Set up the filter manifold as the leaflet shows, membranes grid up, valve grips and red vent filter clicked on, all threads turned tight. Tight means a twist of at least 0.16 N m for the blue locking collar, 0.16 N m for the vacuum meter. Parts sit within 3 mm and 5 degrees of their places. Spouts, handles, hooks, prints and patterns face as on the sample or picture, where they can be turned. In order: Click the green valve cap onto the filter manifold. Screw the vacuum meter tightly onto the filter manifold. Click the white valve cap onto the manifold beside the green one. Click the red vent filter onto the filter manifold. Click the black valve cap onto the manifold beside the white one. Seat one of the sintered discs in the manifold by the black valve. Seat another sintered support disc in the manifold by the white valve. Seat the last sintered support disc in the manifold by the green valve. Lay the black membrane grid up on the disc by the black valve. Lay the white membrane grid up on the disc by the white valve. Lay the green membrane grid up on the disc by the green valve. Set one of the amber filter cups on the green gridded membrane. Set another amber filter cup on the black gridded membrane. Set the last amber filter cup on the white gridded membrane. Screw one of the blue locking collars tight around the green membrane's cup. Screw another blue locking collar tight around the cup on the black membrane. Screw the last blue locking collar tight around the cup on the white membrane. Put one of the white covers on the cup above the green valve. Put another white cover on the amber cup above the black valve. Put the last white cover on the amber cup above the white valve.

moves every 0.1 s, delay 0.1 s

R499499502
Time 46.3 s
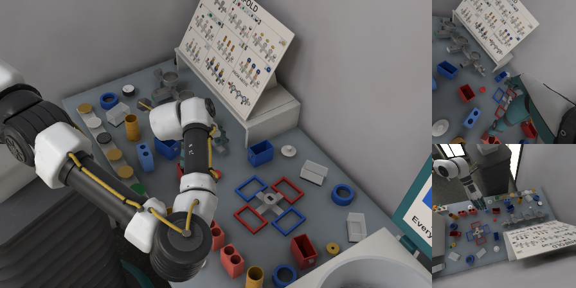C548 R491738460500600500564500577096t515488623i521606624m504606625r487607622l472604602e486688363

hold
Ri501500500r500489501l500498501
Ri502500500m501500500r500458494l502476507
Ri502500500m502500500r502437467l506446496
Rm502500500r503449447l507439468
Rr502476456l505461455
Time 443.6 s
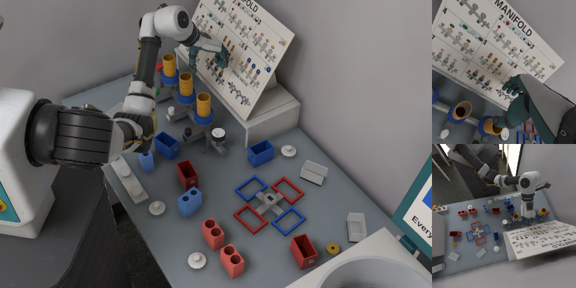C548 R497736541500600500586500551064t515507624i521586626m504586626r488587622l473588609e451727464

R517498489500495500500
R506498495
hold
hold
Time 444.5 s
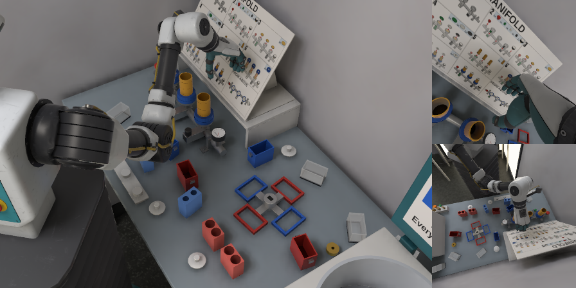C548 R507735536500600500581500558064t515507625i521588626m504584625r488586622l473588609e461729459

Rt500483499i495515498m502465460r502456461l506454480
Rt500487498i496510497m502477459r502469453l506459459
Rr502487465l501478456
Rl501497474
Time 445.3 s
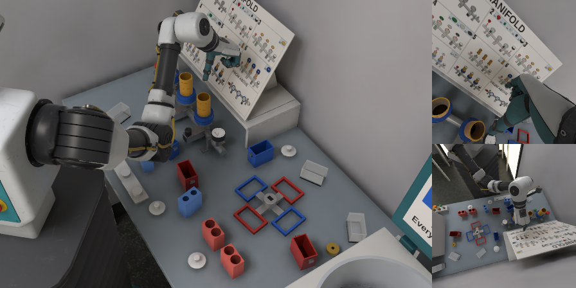C548 R506735536500600500581500559066t515490624i515598626m506543575r490540568l479539561e461729459

R520504477500495499500t500513500i500494499
R529507468500493500500t500511500i500491499
R536509463500491500500t500512500i500488500
R540509462501490500500t500513500i500488500
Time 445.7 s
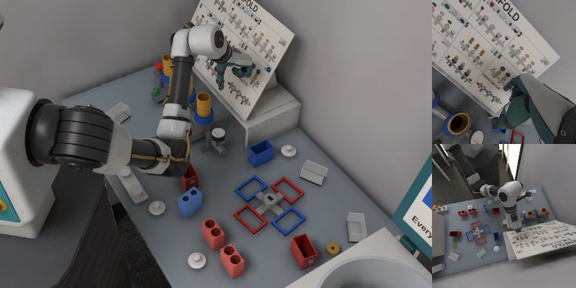C548 R516738526500600500576500565044t515506624i515586625m506544574r490540566l479539560e471732449

R543509466501490500500t500511500i500488500
R546509471500490500500t500510500i500488500
R549510479500490500500t500509500i500495500
R551512487500491500500t500509500i500495500
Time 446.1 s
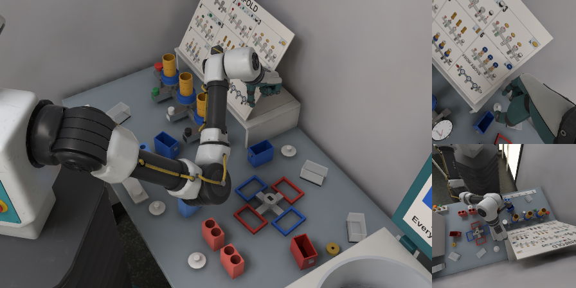C548 R535743513501600500565500576023t515519624i515570626m506543574r490540566l479539560e494728426

R546521493500491501500t500502499i500495499r500500499
R539533496501491500500t500501500i500497500
R529544498501491500500t500504499i500496499
R519551499501493500500t500501500i500501500
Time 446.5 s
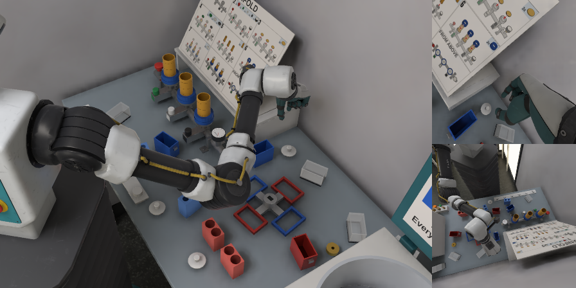C548 R554754510500600500555500584016t515524624i515567625m506543574r490540566l479539560e504720419

R509553500500496499500t500503499i500496499
R503553500t500500501i500502501
R499544500t500504499i500496499m500500499l500500499
R498530500t500511497i501490497m500500497r500501498l500500498
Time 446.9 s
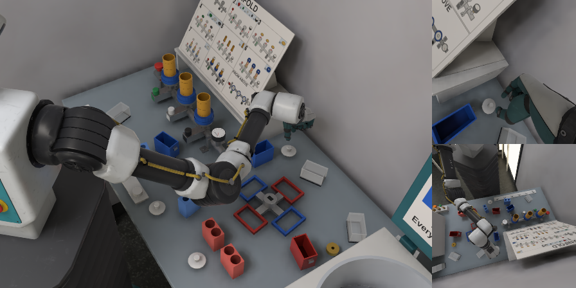C548 R559776509500600500550500586013t515527624i516566625m506543574r490540566l479539560e499724423

R498517500t500499500i500502500m500500501r500500501l501500500
R498509500m500500501r500500501l500500501
R498503500501500500500m500500502
hold
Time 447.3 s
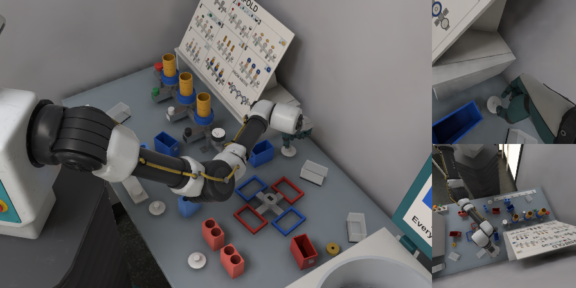C548 R559783510500600500550500586012t515528624i516566625m506543574r490540566l479539559e496726427

R498499499
Ri499500500
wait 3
R500502500
R500507501499499500500
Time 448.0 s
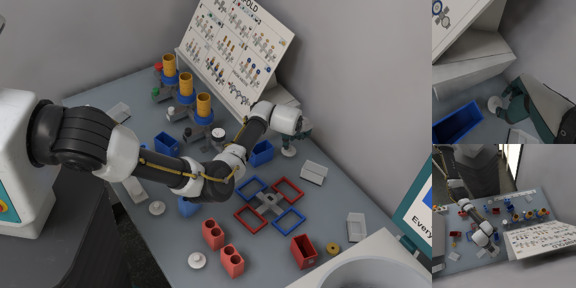C548 R559784510500600501550500586014t515526624i515567625m506543574r490540566l478539560e496727426

R499510501
R498511500
R499510499
R499507499
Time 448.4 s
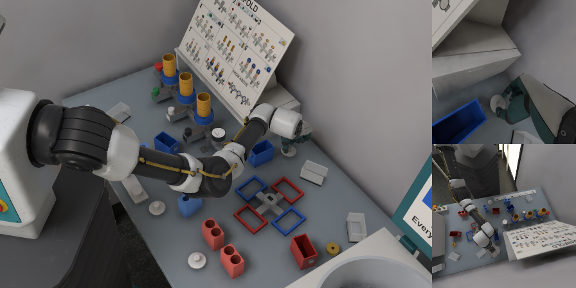C548 R559789510500600500550501587014t515526624i515567625m506543574r490540566l478539560e495727430

R499503498
hold
Rt500501500i500499500
Rt500507499i501494499m500500499r500500499l501500499
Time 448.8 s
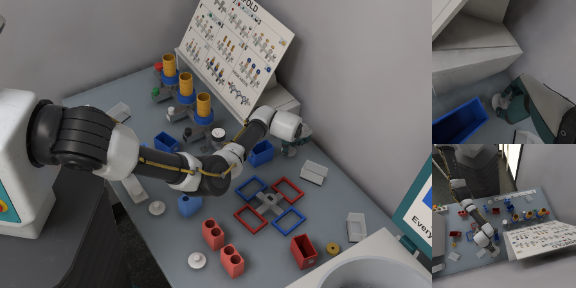C548 R559791510500600500549500587014t515526624i515567625m506543574r490540566l478539560e494727431

Rt501512497i502489497m500500497r500500497l501500497
Rt501513497i502488497
R498498500m500500497r500500497l501500497
R498498500t500506499m500500497r500500497l501500497
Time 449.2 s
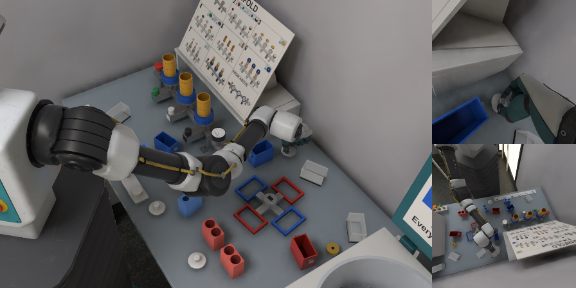C548 R559791510500600500550500587003t516534623i516560624m506543572r490540563l479539557e494727431

Rm500500497r500500497
Rt500507498i500493498m500500497r500500497l500500498
R499496499m500500497r500500497l500500498
R499493499m500500497l500501498
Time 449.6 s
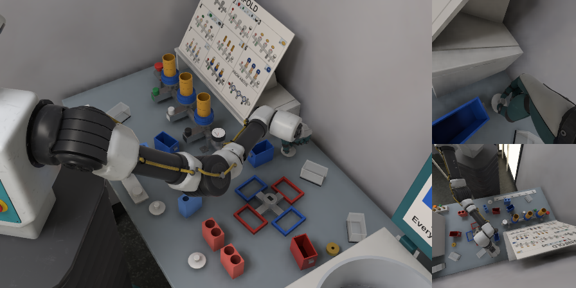C548 R559791510500600500550500587003t515534623i516560624m507544568r490540560l479539554e494727431

R499485499m500500497r500501498l500501498
R498476499m500500497
R498464499m500501498l500501499
R499452499m500501498r499501499
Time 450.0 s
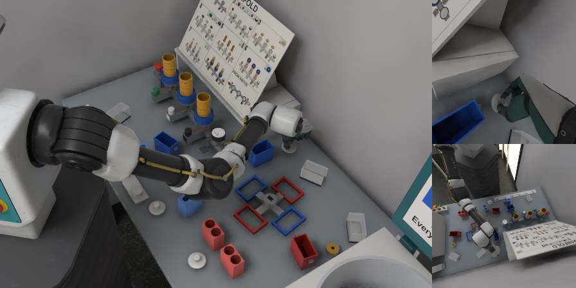C548 R559784510500600500550500587003t515534623i516560624m507544564r491540558l479540552e495726428

R498446499m500501499l500501499
R496442499
R491443499500501500500r500502499l500501499
R485444499500502500500
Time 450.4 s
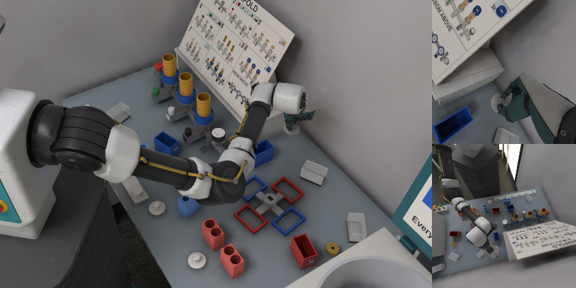C548 R558763510500600500550500587003t515534623i516560624m507545563r490541557l478541551e502722422

R474452498
R463462497500502501500
R453475501500502501500
R448487506500502500500
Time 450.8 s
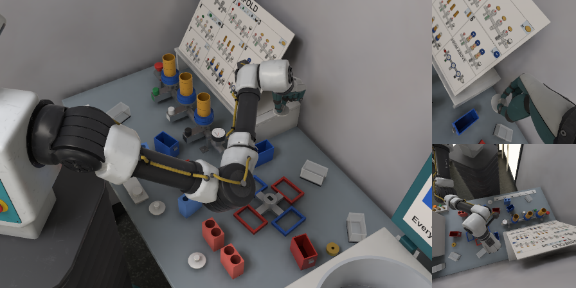C548 R546745509500600500552500585003t515534623i516560624m507545563r490543556l478542551e507718416

R446495515499502500500
R449496523499502501500
R451496530500502501500
R454496533500502500500
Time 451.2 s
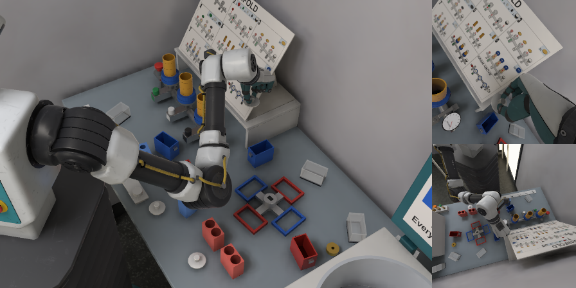C548 R525742516500600500555500584003t515534623i516560624m507545563r490543556l478542551e495729424

R455496535500502500500
R457495536500502500500
R458495537500502500500
R459495537500502499500
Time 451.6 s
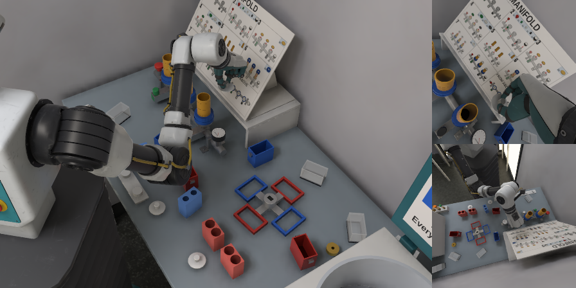C548 R507741531499600500558500582003t515534623i516560624m507545563r490543556l478542551e472734445

R459495538500502499500
R459495538500502500500
R460495538500502500500
R460495538500502500500
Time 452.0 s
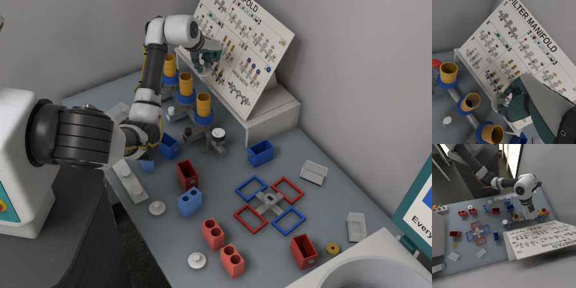C548 R490740548500600499560501580003t515534623i516560624m507545563r490543556l478542551e453729461

R459495538501503500500
R460496537
R461499537501502499500
R463501535501502499500
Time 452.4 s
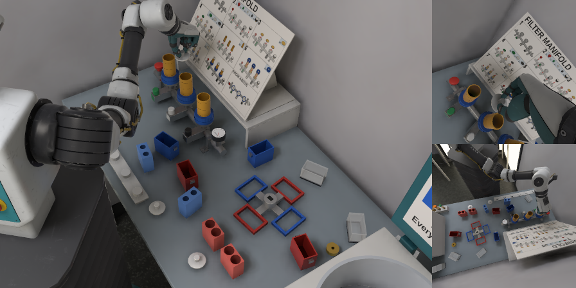C548 R474739564500600500562500578003t515534623i516560624m507545563r490543556l478542551e440719471

R470506526
R482511515500501500500
R492512506
R497507502
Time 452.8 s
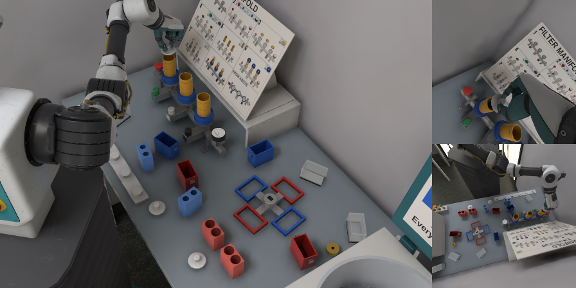C548 R464743574501600499564500577003t515534623i516560624m507545563r490543556l478542551e435710477

R499503499
R499501498
hold
hold
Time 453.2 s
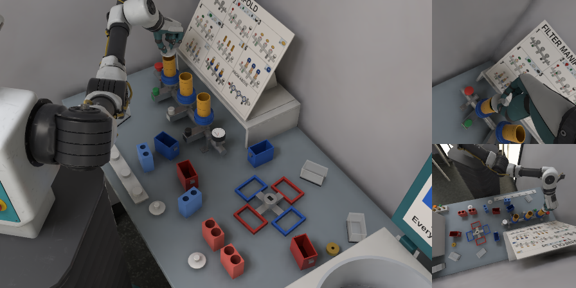C548 R464745574500600500564500577003t515534623i516560624m507545563r490543556l478542551e434710477

hold
R499499499
R499501500501500500500
R499503500
R499504499
R499504499
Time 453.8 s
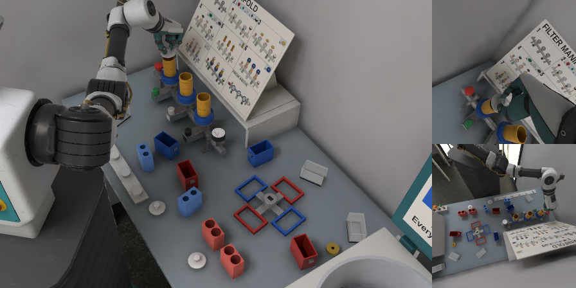C548 R464746575500600500564500577003t515534623i516560624m507545563r490543556l478542551e434710477

R499504499
R499504499
R499504499
R499503499
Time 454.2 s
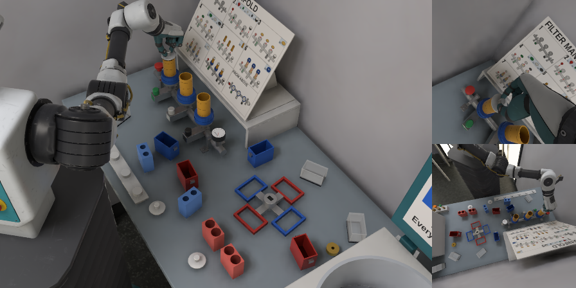C548 R464748575500600500564500577003t515534623i516560624m507545563r490543556l478542551e435711477

R499501499
hold
hold
Rt500506498i501493498
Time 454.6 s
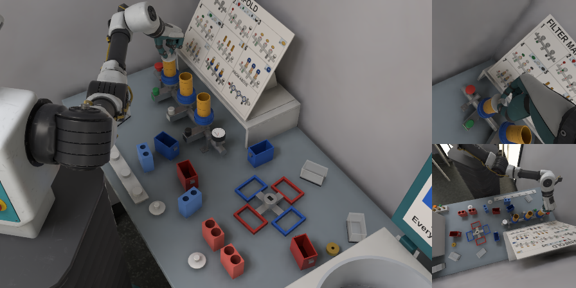C548 R464750575500600500564500577003t515534623i516560624m507545563r490543556l478542551e435711477

Rt500503499i500497499
Rt500499500i500501500
Rt500497500i500503500
Rt500498500
hold
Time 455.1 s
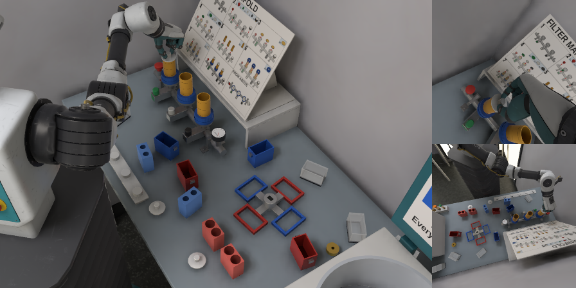C548 R464750575500600500564500577006t515532623i516562624m507545563r490543556l478542551e435711477

Rt500497501i500501501m500499504r500498502l500499501
R499497499t500496501i499503501m500499506r500498506l501498505
R499496499t500496501m500500505r500500505l500498504
R499490498i499502500m500500502r500499503l501499506
R500482495500500501500i500501500m500500502r500500502l500499504
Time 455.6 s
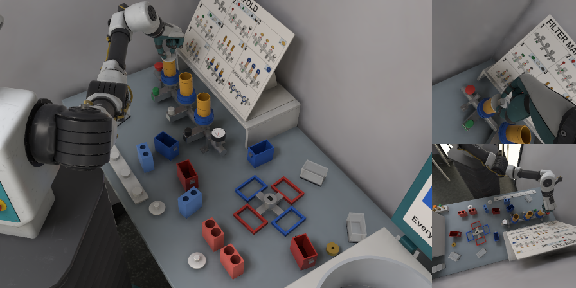C548 R464749575500600500564500577011t515528624i515566625m507544568r490541561l478540554e435711477

R504477483500502501500t500499500i500501500r500500502l501499504
R509477469500506500500m499500502r500500502l500500502
R513484457500508500500m499500502r500500502
R514490453499509500500m500500502r500500502
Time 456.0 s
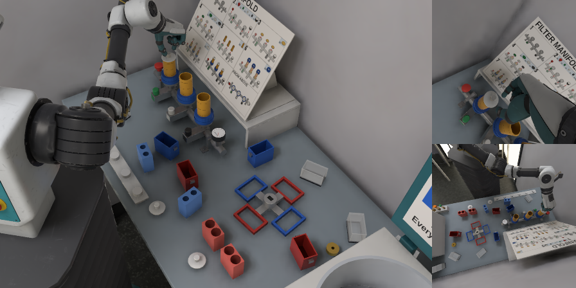C548 R466742568499600501567500574013t515527624i515567625m507544570r490541563l479539559e434716474

R516496451499510500500m500500502r500500502
R516498451499510500500m500500502
R515499452499510499500m500500502
R514499456499509499500m500500502
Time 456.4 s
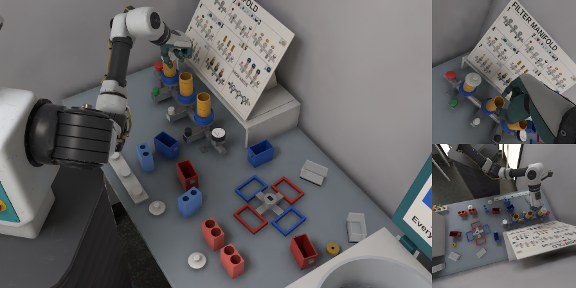C548 R473739548499600501576500565014t515527624i515568625m506543572r490541565l478539559e433727464

R511500465499507500500
R508499476499505500500
R503499487
hold
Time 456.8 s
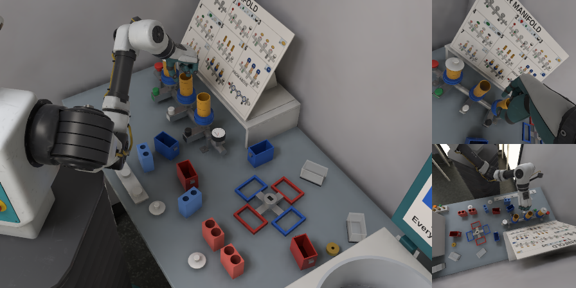C548 R478740534499600501583500556013t515527624i515568625m506543574r490541566l478539559e434734457

R499499498
R499498499
hold
B499503494
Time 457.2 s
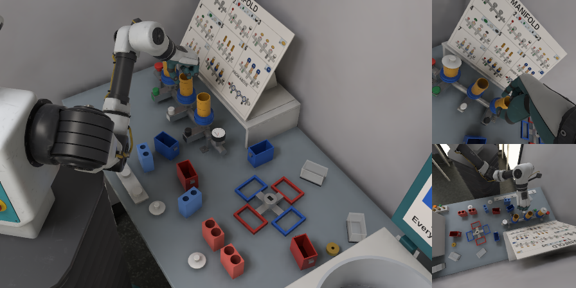C548 R478740533500600500583500556013t515527624i515568625m506543574r490541566l478539559e434734456

B497509480
B494516463
B492523448
B491528438
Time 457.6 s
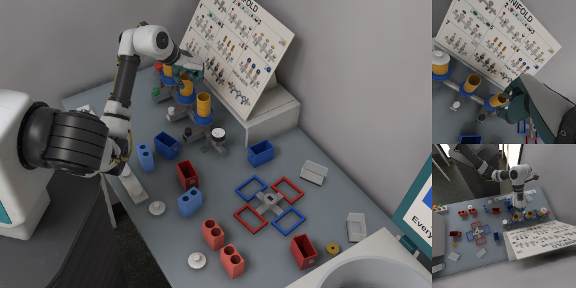C548 R483740526499600500587501550013t515527624i515568625m506543574r490541566l478539559e433734453

B491530432
B491529433
B492526440
B493522450
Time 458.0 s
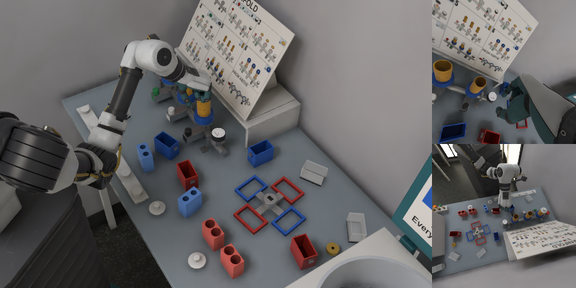C548 R489739505500600500595500532013t515527624i515568625m506543574r490541566l478539559e427734444

B495515466
B498507484
hold
hold
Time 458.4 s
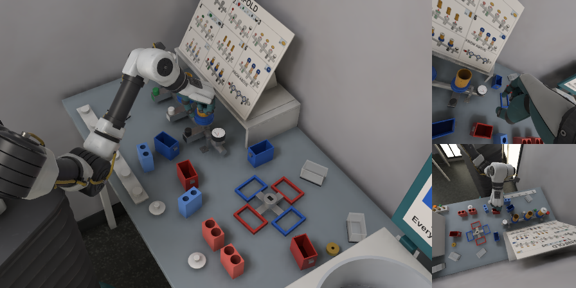C548 R491739496500600500597500524013t515527624i515568625m506543574r490541566l478539559e424734440

hold
hold
hold
R497500492500501500500
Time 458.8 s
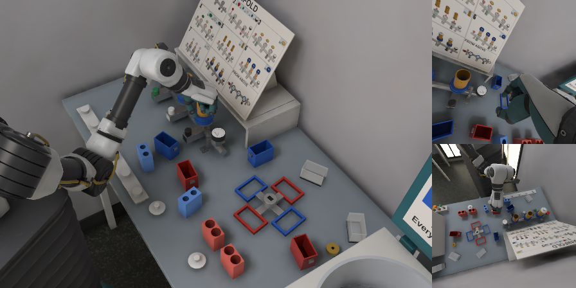C548 R492740496500600500597500524013t515527624i515568625m506543574r490541566l478539559e424734440

R498504483500502500500
R499509470500504500500
R498512459500506500500
R497515451500507500500
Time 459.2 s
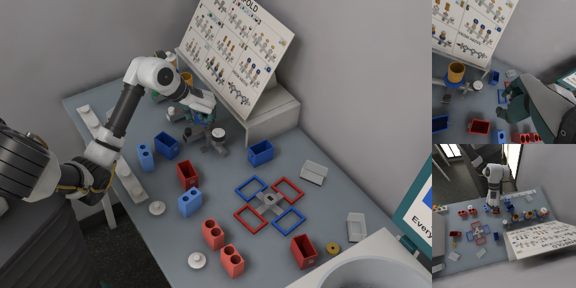C548 R492743488500600500598500520013t515527624i515568625m506543574r490541566l478539559e424737435

R497515449500507499500
R497515448500507499500
R497515448499508500500
R497516448499508500500
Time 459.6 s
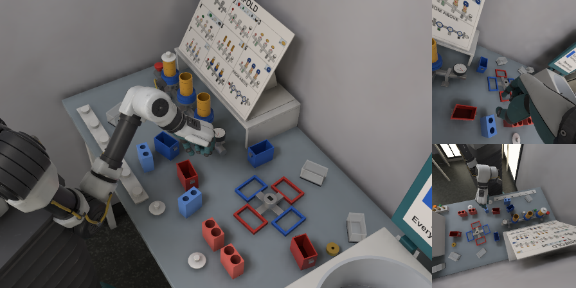C548 R491750466500600501600500510013t515527624i515568625m506543574r490541566l478539559e422746418

R497516449499507500500
R497515449500507500500
R497515449500507500500
R497516449500507500500
